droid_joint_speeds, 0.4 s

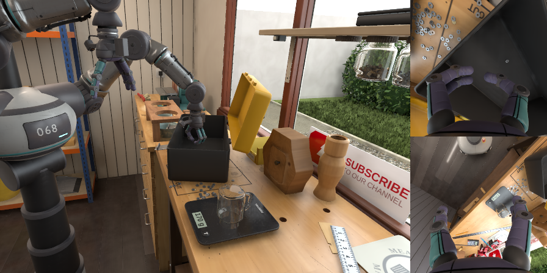R joints 143 -11 55 41 155 106 135, 324 23 357, 0 0 -100, 0 100 0, 83, tips 0 -50 96, 8 49 97, -8 49 97. L joints 142 17 -18 92 -2 -47 -43, 341 335 129, 0 0 -100, -94 33 0, 13, tips 0 12 84, 8 -12 85, -8 -12 85. Torso joints 390. Camera 722 -346 462, -42 83 -37, 89 46 3

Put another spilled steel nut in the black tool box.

[0.00, 0.00, 0.00, 0.00, 0.00, 0.00, 0.00, 0.00, 0.000, 0.000, 0.000, 0.000, 0.000, 0.000, 0.000, 0.000, 0.000, -0.21, -0.22, 0.51, -0.13, -0.17, 0.00, -0.38, 0.84, 0.000, 0.000, 0.000, 0.000, 0.000, 0.000, 0.000, 0.000, 0.000, 0.000]
